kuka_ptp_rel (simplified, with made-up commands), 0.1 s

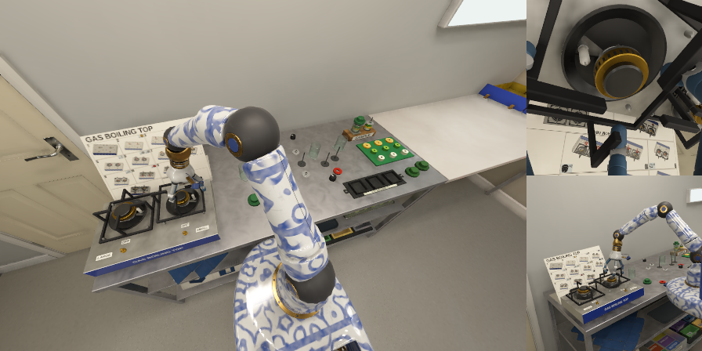R joints -16 32 18 92 4 49 -61, 493 311 1018, 1 26 -96, 1 96 26, 105, tips 0 -79 146, 42 30 146, -42 30 146. Torso joints 576. Base. Camera 13 128 1595, 61 -19 -77, -31 -95 0

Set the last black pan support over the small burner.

PTP_REL {A1 0.06, A2 0.61, A3 0.06, A4 0.13, A5 -0.03, A6 -0.40, A7 -0.35}
GRIP(90.4)
